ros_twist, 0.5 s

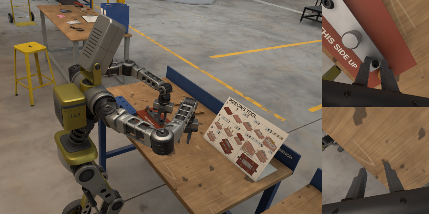R 374 -360 192, 0 0 -100, 87 -50 0, 35. L 437 -81 124, 1 0 -100, 67 -74 0, 21. Base. Camera -392 -1165 1032, 51 69 -51, 83 -55 10

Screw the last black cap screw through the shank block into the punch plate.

right_twist: {linear: {x: 0.000, y: 0.000, z: 0.000}, angular: {x: 0.00, y: 0.00, z: 0.00}}
right_gripper: {position: 0.035}
left_twist: {linear: {x: 0.000, y: 0.000, z: 0.000}, angular: {x: 0.00, y: 0.00, z: 0.04}}
left_gripper: {position: 0.000}
cmd_vel: {linear: {x: 0.000, y: 0.000}, angular: {z: 0.000}}
